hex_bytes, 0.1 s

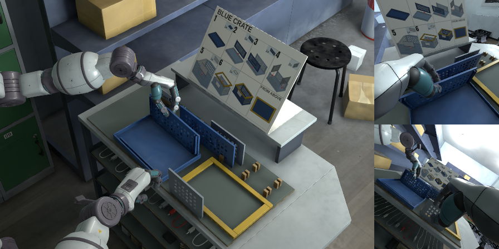R -123 1196 921, 29 86 41, 50 -50 70, 28, tips 21 34 153, 30 82 155, 6 82 155. L -69 1235 1313, 21 89 -40, -84 -4 -54, 0, tips 23 -48 153, 30 -69 152, 6 -67 152. Base. Camera 1361, 0 70 71, 100 0 0

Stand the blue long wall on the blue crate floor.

800800800800800800C4F8008008008008008008008008007E780081580081A803FFF800800800800800800800800800800800800
